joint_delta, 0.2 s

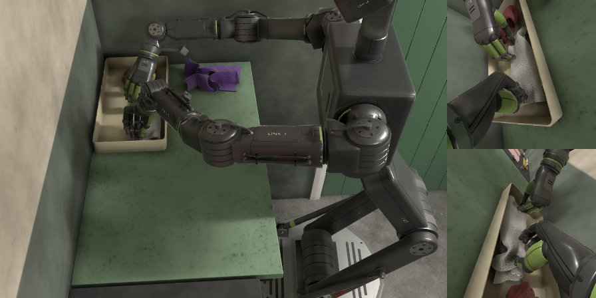R joints 65 31 -53 45 104 -70 -88, 636 -228 889, 23 13 -96, 12 98 16, 39, tips 14 22 123, 20 77 125, 4 75 125, -13 71 122, -29 74 110. L joints 83 -1 -97 52 77 -52 -10, 613 -70 889, 17 28 -94, -47 87 18, 0, tips 15 -48 122, 21 -53 125, 7 -49 125, -13 -47 122, -27 -49 109. Torso joints 426. Base. Camera 312 957 1959, 3 -68 -74, -100 -5 0

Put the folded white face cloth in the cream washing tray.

R506496503471501488480511t501488500i500499500m500499500r500504500l501503499 L497499499496500500498500t505470482i498521490m498510494r500500500l500499500 B500500500
